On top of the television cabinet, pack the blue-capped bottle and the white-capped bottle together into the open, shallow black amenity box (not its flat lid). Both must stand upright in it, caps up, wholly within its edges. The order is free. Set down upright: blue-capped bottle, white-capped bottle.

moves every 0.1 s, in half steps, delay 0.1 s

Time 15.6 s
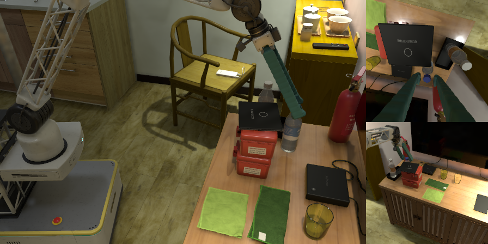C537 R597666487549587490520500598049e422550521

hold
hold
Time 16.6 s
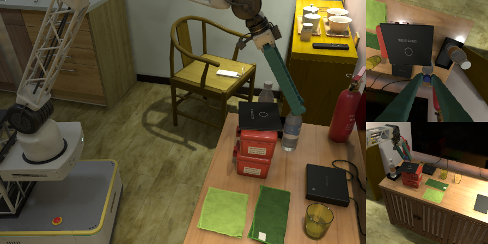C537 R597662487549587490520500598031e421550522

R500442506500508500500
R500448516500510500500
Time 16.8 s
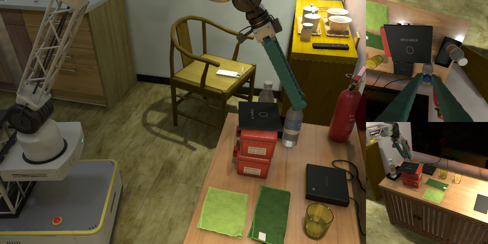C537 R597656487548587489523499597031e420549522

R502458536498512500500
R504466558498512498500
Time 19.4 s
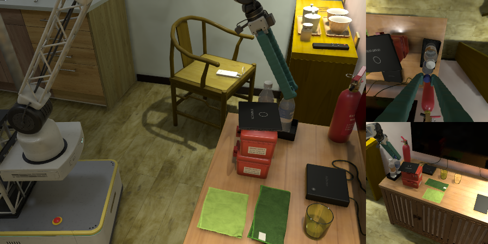C537 R599665514547587483535500593031e423550537

R500502500500500500534
hold
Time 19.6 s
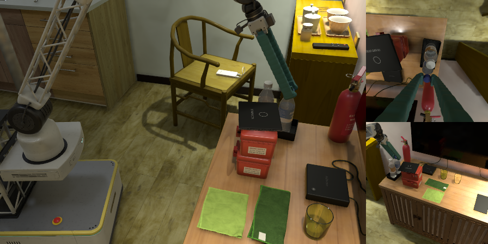C537 R599665514547587483535500593031e423550537

hold
hold
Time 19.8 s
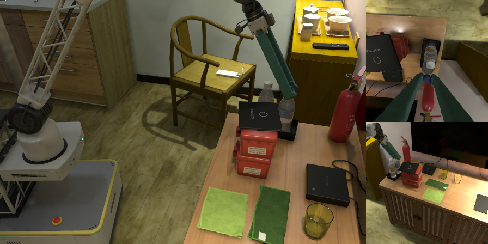C537 R599665514547587483535500593035e423550537

hold
hold
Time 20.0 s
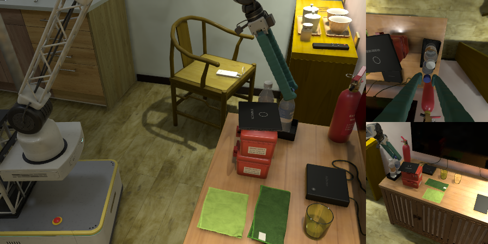C537 R599666514547587483535500593056e423550537

hold
hold
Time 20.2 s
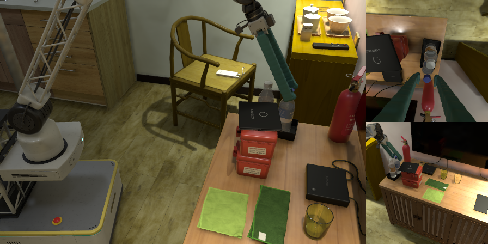C537 R599666514547587483535500593065e423550537

hold
hold
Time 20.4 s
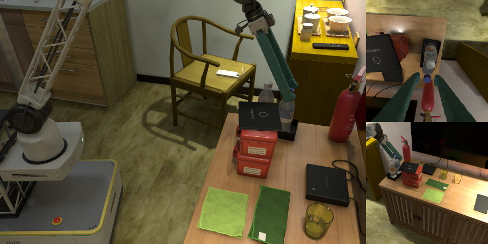C537 R599666514547587483535500593065e423550537

R498492500
R496482500
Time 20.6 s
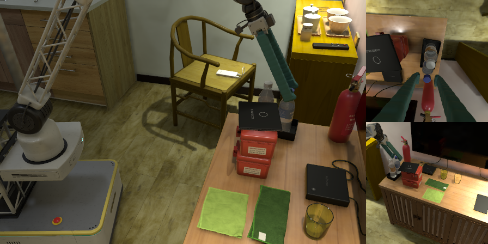C537 R598665514547587483535500594065e423550537

R492464502
R488450504
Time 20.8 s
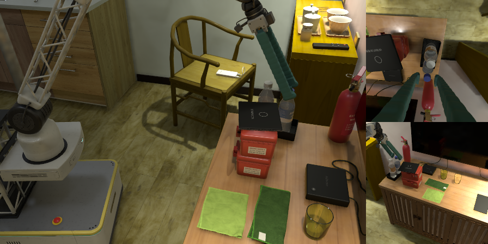C537 R598662514547587483535500594065e421549537

R480430508
R472420510
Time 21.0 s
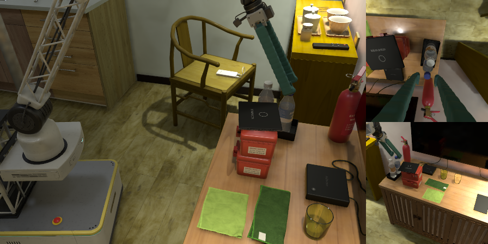C537 R596655515547587483535500594065e419547537

R462416514
R458422516
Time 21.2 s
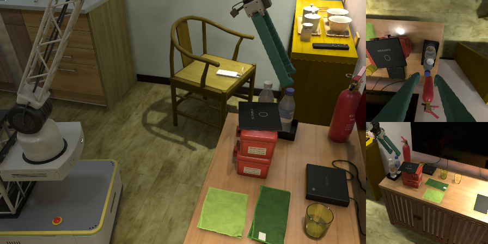C537 R592646516547587483535499594065e414544538

R462434514
R470448512
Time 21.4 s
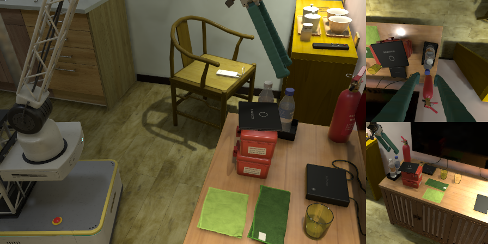C537 R588638518547586483535500594065e409542539

R478466508
R486478504
